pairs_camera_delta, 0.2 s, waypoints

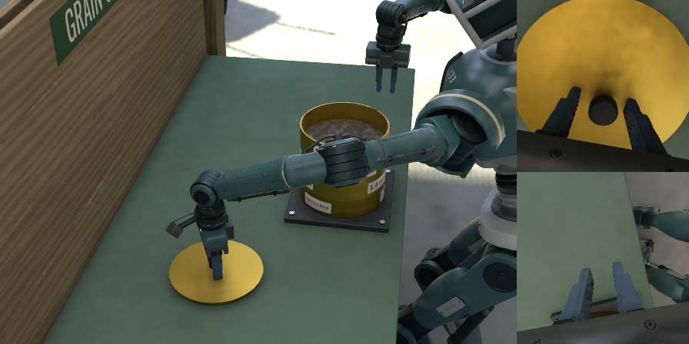R 340 -227 2072, 3 82 57, 96 13 -24, 24. L -96 205 1707, 3 82 57, -24 -54 80, 52. Base. Camera 1156, -2 -83 -56

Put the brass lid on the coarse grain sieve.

L: grip=-40 | base forward=+0 left=+0 turn_left=+0.0
